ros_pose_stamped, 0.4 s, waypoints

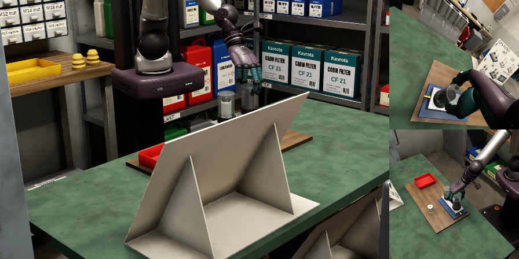R 541 76 138, -1 0 -100, 100 -8 -1, 43, tips 15 17 124, 24 76 126, 7 76 125, -10 41 57, -21 41 53. Base. Camera 1927 -962 629, -81 49 -34, 53 85 -3
pose: {position: {x: 0.5411, y: 0.0756, z: 0.1376}, orientation: {x: -0.735, y: -0.678, z: 0.004, w: 0.001}}
gripper: {position: 0.0433}
thumb: {thumb_x: 0.0152, thumb_y: 0.0175, thumb_z: 0.1242}
index: {index_x: 0.0245, index_y: 0.0759, index_z: 0.1256}
middle: {middle_x: 0.0066, middle_y: 0.0757, middle_z: 0.1254}
ring: {ring_x: -0.0096, ring_y: 0.0411, ring_z: 0.0575}
little: {little_x: -0.0215, little_y: 0.0406, little_z: 0.0527}
base: {forward: 0.0000, left: 0.0000, turn_left: 0.000}

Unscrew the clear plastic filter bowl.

pose: {position: {x: 0.5404, y: 0.0752, z: 0.1370}, orientation: {x: -0.520, y: -0.854, z: 0.001, w: 0.001}}
gripper: {position: 0.0284}
thumb: {thumb_x: 0.0156, thumb_y: 0.0386, thumb_z: 0.1199}
index: {index_x: 0.0228, index_y: 0.0634, index_z: 0.1235}
middle: {middle_x: 0.0060, middle_y: 0.0636, middle_z: 0.1223}
ring: {ring_x: -0.0104, ring_y: 0.0428, ring_z: 0.0556}
little: {little_x: -0.0214, little_y: 0.0414, little_z: 0.0509}
base: {forward: -0.0001, left: 0.0002, turn_left: 0.000}
